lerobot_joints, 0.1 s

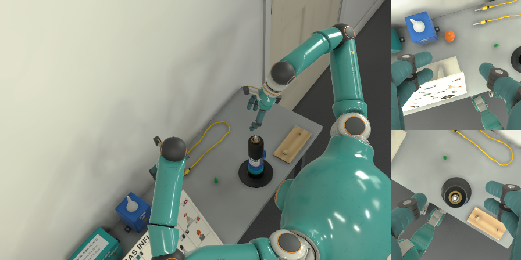R joints 122 87 -62 134 -70 84 -39, 377 -164 362, 35 18 -92, 47 -88 0, 70, tips 0 -45 146, 12 43 147, -12 43 147. L joints 112 71 -52 107 -81 95 -50, 500 163 392, 35 -17 -92, -43 -91 0, 56, tips 0 37 146, 12 -36 146, -12 -36 147. Torso joints 438. Base. Camera -104 714 1637, 39 -46 -80, -84 -53 -11
{"right_j1.pos": 122.2, "right_j2.pos": 87.4, "right_j3.pos": -62.4, "right_j4.pos": 134.4, "right_j5.pos": -70.3, "right_j6.pos": 83.6, "right_j7.pos": -38.9, "right_grip.pos": 56, "right_thumb_x.pos": 0.0, "right_thumb_y.pos": -44.6, "right_thumb_z.pos": 145.5, "right_index_x.pos": 11.5, "right_index_y.pos": 42.9, "right_index_z.pos": 146.8, "right_middle_x.pos": -11.5, "right_middle_y.pos": 42.8, "right_middle_z.pos": 146.6, "left_j1.pos": 111.6, "left_j2.pos": 71.4, "left_j3.pos": -52.5, "left_j4.pos": 107.2, "left_j5.pos": -81.4, "left_j6.pos": 95.1, "left_j7.pos": -50.3, "left_grip.pos": 44, "left_thumb_x.pos": 0.0, "left_thumb_y.pos": 37.3, "left_thumb_z.pos": 145.7, "left_index_x.pos": 11.5, "left_index_y.pos": -35.8, "left_index_z.pos": 146.4, "left_middle_x.pos": -11.5, "left_middle_y.pos": -35.8, "left_middle_z.pos": 146.5, "t1.pos": 437.7, "forward.pos": 0.0, "left.pos": 0.0, "turn_left.pos": 0.0}

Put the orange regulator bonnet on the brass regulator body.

{"right_j1.pos": 122.2, "right_j2.pos": 87.8, "right_j3.pos": -62.3, "right_j4.pos": 134.6, "right_j5.pos": -70.2, "right_j6.pos": 83.5, "right_j7.pos": -39.1, "right_grip.pos": 56, "right_thumb_x.pos": 0.0, "right_thumb_y.pos": -45.0, "right_thumb_z.pos": 145.5, "right_index_x.pos": 11.5, "right_index_y.pos": 42.4, "right_index_z.pos": 146.8, "right_middle_x.pos": -11.5, "right_middle_y.pos": 43.2, "right_middle_z.pos": 146.6, "left_j1.pos": 111.8, "left_j2.pos": 71.2, "left_j3.pos": -52.5, "left_j4.pos": 107.3, "left_j5.pos": -81.4, "left_j6.pos": 95.2, "left_j7.pos": -50.0, "left_grip.pos": 45, "left_thumb_x.pos": 0.0, "left_thumb_y.pos": 37.5, "left_thumb_z.pos": 145.7, "left_index_x.pos": 11.5, "left_index_y.pos": -36.5, "left_index_z.pos": 146.4, "left_middle_x.pos": -11.5, "left_middle_y.pos": -36.8, "left_middle_z.pos": 146.6, "t1.pos": 437.7, "forward.pos": 16.4, "left.pos": 26.2, "turn_left.pos": 2.1}
